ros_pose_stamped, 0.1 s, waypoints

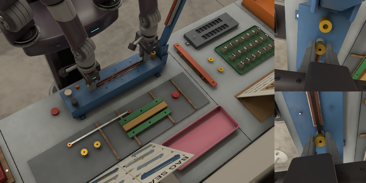R 326 -56 90, 0 0 -100, 100 3 0, 23. L 324 213 90, 0 -1 -100, 100 2 0, 23. Base. Camera 868 -244 973, -40 32 -86, 56 83 5
right_pose: {position: {x: 0.3255, y: -0.0558, z: 0.0898}, orientation: {x: 0.698, y: 0.716, z: -0.001, w: 0.000}}
right_gripper: {position: 0.0226}
left_pose: {position: {x: 0.3239, y: 0.2134, z: 0.0899}, orientation: {x: 0.698, y: 0.716, z: -0.006, w: 0.003}}
left_gripper: {position: 0.0226}
base: {forward: 0.0000, left: 0.0000, turn_left: 0.000}

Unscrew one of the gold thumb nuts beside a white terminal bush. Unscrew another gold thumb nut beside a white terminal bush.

right_pose: {position: {x: 0.3258, y: -0.0559, z: 0.0898}, orientation: {x: 0.391, y: 0.920, z: -0.002, w: 0.000}}
right_gripper: {position: 0.0000}
left_pose: {position: {x: 0.3243, y: 0.2142, z: 0.0897}, orientation: {x: 0.391, y: 0.920, z: -0.005, w: -0.002}}
left_gripper: {position: 0.0000}
base: {forward: -0.0002, left: 0.0002, turn_left: 0.000}
